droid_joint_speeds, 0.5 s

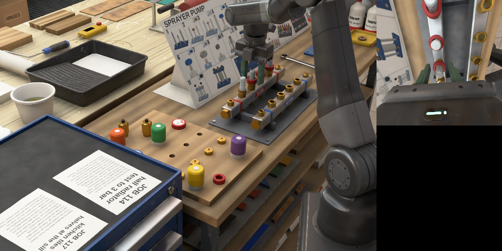R joints 49 37 74 0 69 -117, 362 -450 104, 0 0 -100, -92 38 0, 45. Torso joints 407. Base. Camera 230 1045 846, 19 -83 -53, -97 -22 0

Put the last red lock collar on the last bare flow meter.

[0.00, -0.09, -0.12, 0.00, 0.22, 0.00, 0.56, 0.000, 0.000, 0.000, 0.000]
